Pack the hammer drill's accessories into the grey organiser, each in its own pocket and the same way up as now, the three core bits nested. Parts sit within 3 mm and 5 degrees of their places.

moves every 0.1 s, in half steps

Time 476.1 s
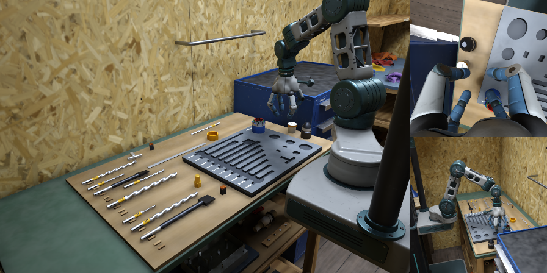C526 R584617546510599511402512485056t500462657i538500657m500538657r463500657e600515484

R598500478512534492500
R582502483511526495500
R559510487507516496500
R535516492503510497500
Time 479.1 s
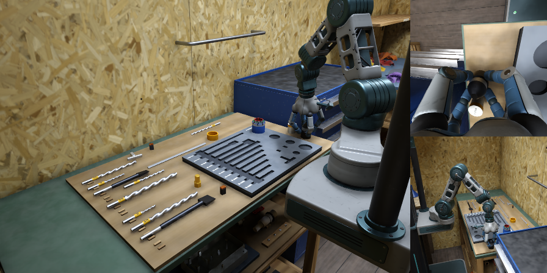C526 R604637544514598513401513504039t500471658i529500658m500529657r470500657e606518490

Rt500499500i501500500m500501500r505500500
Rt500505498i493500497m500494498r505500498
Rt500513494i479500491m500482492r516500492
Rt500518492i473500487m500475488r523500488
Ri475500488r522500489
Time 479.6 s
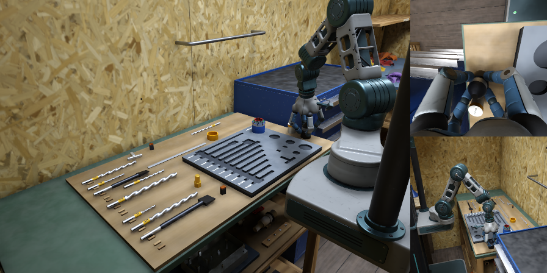C526 R604637544514598513401513504034t500474657i527500657m500527657r474500657e606518490

hold
hold
R498490501
R498476501
R484460496501500502500t500517493i474500488m501475488r523500489
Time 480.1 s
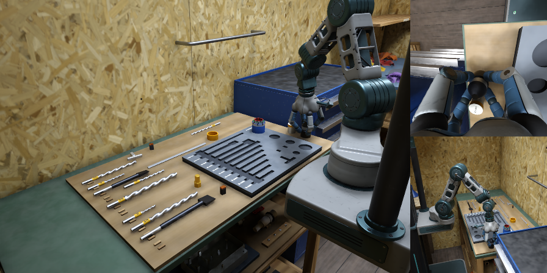C526 R604635544514598513401513503034t500474657i527500657m500527657r474500657e606517489

R460450491500500506500t500519491i471500485m501472485r526500486
R429452485496500514500t500521490i468500483m501469483r529500484
R401466480493500521500t500522489i467500481m501468482r530500483
R390484477493500525500m501468482
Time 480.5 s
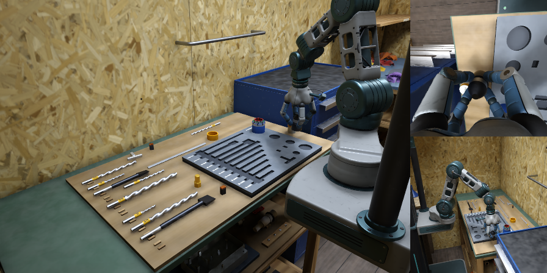C526 R590626541505599511400504503034t500474657i527500657m500527657r474500657e605514482

R394498478494500524500m501468482
R418508482495500518500
R447518488497500511500
R471518494498500507500
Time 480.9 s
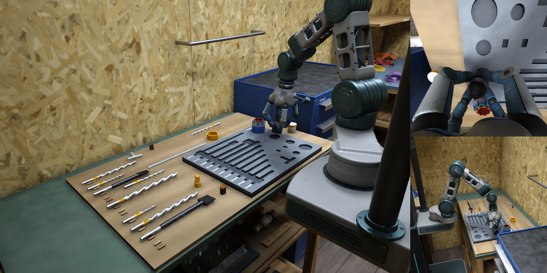C526 R572628537492599508400492504034t500474657i527500657m500527657r474500657e601515484

R491510496
hold
hold
hold
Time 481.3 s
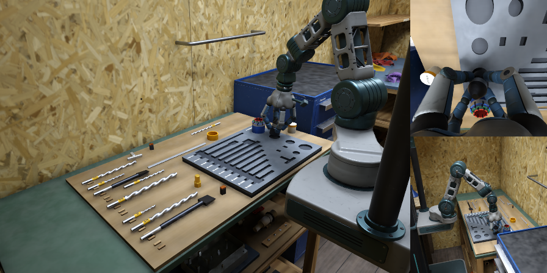C526 R570629537491599507401490504034t500474657i527500657m500527657r474500657e600515485

R500502500
R500508500501500502500
R500510500
R502510501500500500500m501468482
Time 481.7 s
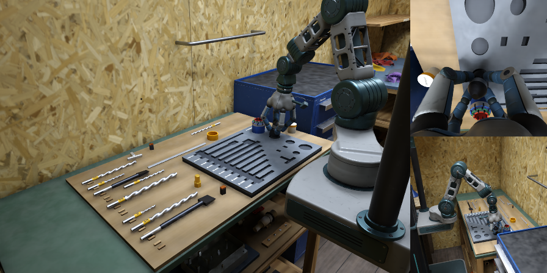C526 R570631537490599508401490504034t500474657i527500657m500527657r474500657e600516486

R502506501501500496500m501468482
R502502499503500489500m501468481
R495500497506500477500m501468481
R491502498506500471500m502468481
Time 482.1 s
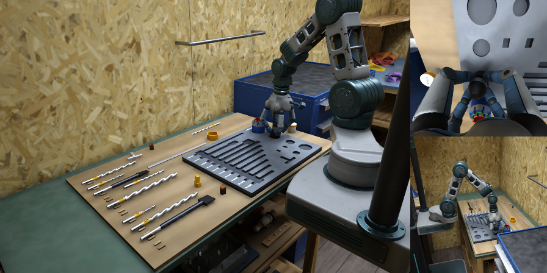C526 R570632537501600510400501503034t500474657i527500657m500527657r474500657e596516487

R489504499507500473500m502468481
R491504498507500479500m502468481
R495504497504500486500m502468481
R498504499m502468481
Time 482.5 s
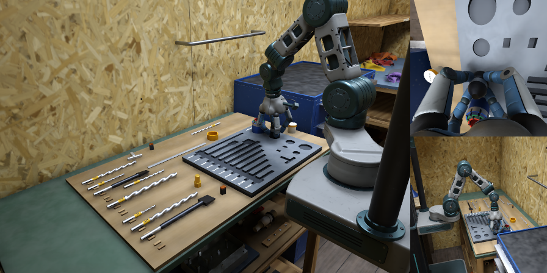C526 R569634537514598513401514503034t500474657i527500657m500527657r474500657e587517487

Rm502468481
Rm502468481
Rm502468481
Rm502468481
Rm502468481
R500502500t500511495i482500492m501483492r516500493
Rt500499500i501500500m500499500r499500500
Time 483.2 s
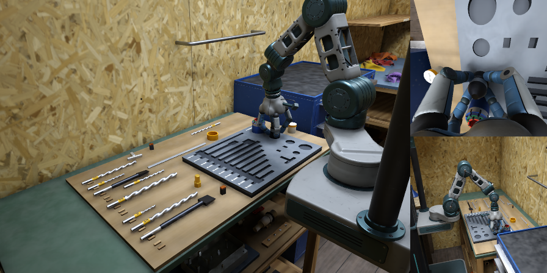C526 R569634537514598513401513503034t500474657i527500657m500527657r474500657e587517487

Rt500498500i502500500m500502500r498500500
Rt500496500i504500500m500504500r496500500
Rt500490500i510500500m500511500r490500500
Rt500486500i514500500m500515500r486500500
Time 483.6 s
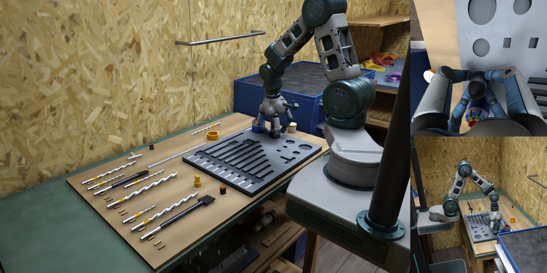C526 R569634537514598513401513503044t500469657i531500658m500531657r469500657e587517487

Rt500490500i510500500m500510500r490500500
hold
Ri501500500
hold
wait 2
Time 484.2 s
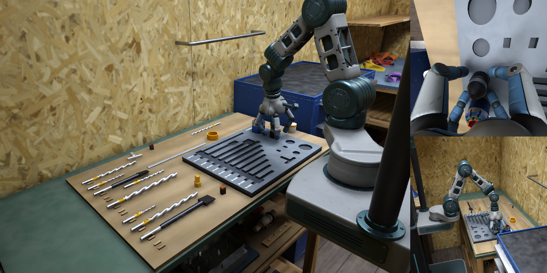C526 R569634537514598513401514503064t500459657i541500658m500541657r459500657e587517487

R500488500
R500472500
R498448501
R494428502
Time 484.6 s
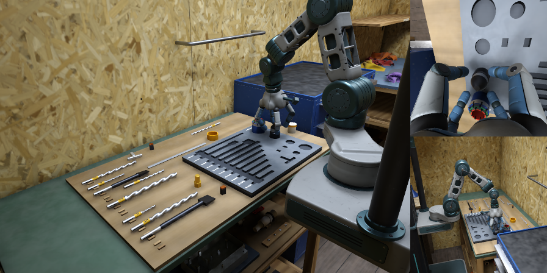C526 R569626537514598514401513503064t500459657i541500658m500541657r459500657e589515484

R466432505499500502500
R418462513495500504500
R381488519493500504500
R369500521493500506500
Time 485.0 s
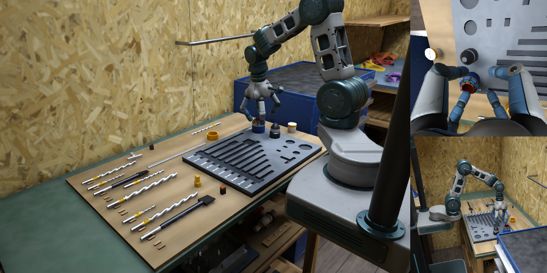C526 R550619540511599510401511503064t500459657i541500658m500541657r459500657e583515484

R371500520492500509500e429532541
R373500520493500510500
R371506522493500510500
R371512520493500510500
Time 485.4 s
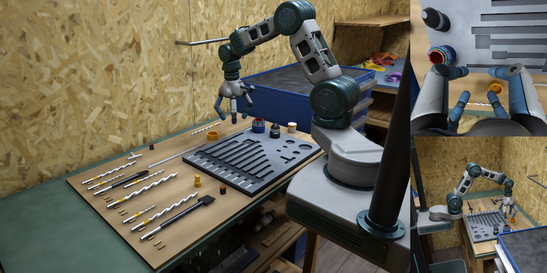C526 R527619543506600505400505503064t500459657i541500658m500541657r459500657e567523493

R385524518492500509500
R407540516496500507500
R435548512498500507500
R464546506
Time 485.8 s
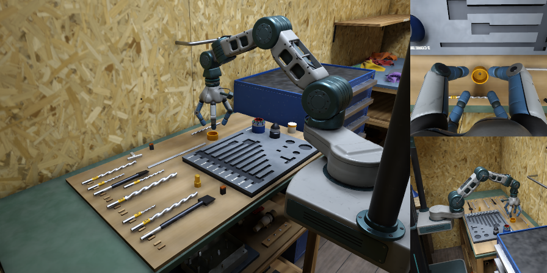C526 R505628547501600500400501503064t500459657i541500658m500541657r459500657e553533499

R488534503
hold
R499504498
hold
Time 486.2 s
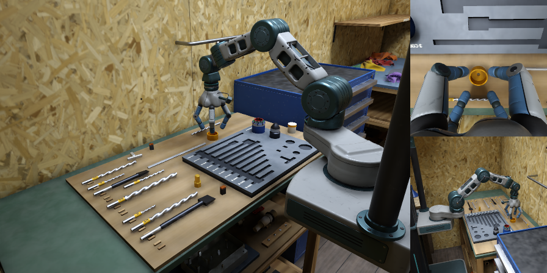C526 R505631547500600500400500503064t500459657i541500658m500541657r459500657e551535501

hold
R501514502
R501528502
R501534502498500501500
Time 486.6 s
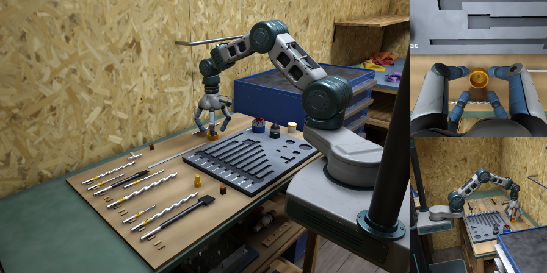C526 R505635547500600500400500503064t500459657i541500658m500541657r459500657e551537501

R500530500
R500524500
R500518500
R500510500
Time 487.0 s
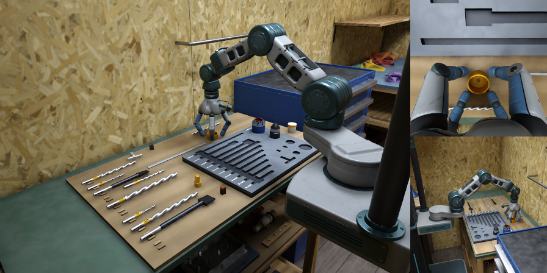C526 R504639547500600500400500503064t500459657i541500658m500541657r459500657e549539503

hold
hold
R500500500t500505500i495500500m500496500r504500500
hold
Ri495500500m500496500r504500500
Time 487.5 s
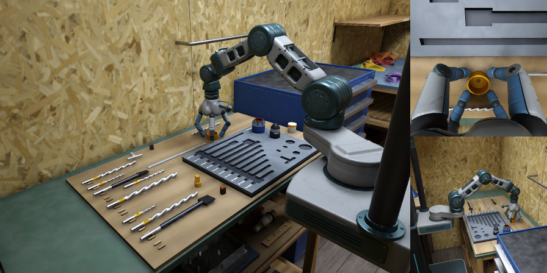C526 R505640547500600500400500503057t500463657i537500658m500538657r462500657e549539503

Rt500505500i495500500m500496500r504500500
Ri495500500m500496500r504500500
Rt500505500i495500500m500496500r504500500
Rt500505500i495500500m500496500r504500500
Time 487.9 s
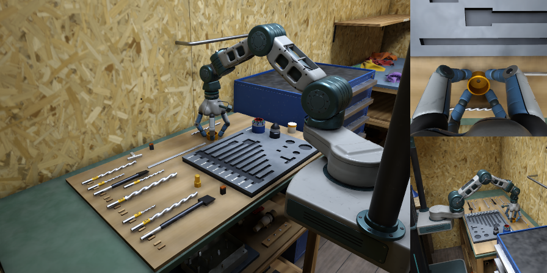C526 R505640547500600500400500503047t500468657i532500658m500534657r466500657e549539503

Rt500505500i495500500m500496500r504500500
Rt500499500i499500500m500499500r499500500
Rt500505497i491500496m500492497r508500497
Rt500511495i482500492m500483493r517500493
Rt500516493i476500489m500477490r523500490
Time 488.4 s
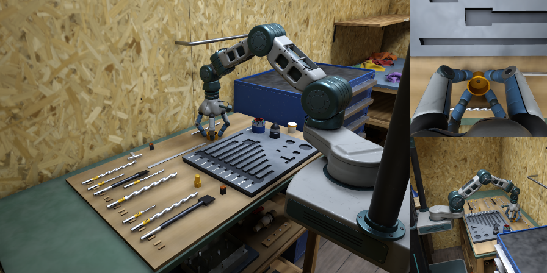C526 R505640547500600500400500503044t500470657i530500657m500532657r468500657e549539503

Rt500514495
Ri478500490m500479491
R500498500
R500484500
R502468499
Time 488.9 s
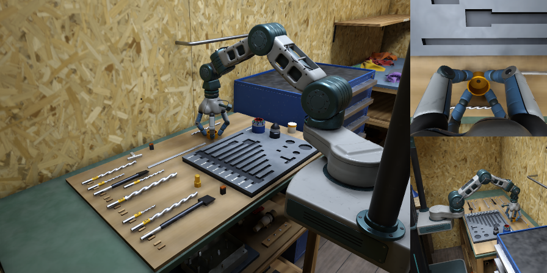C526 R505638547500600500400500503042t500470656i530500657m500532657r468500656e550539502

R511450495
R524438491502500499500
R552434479502500501500
R576438468504500501500
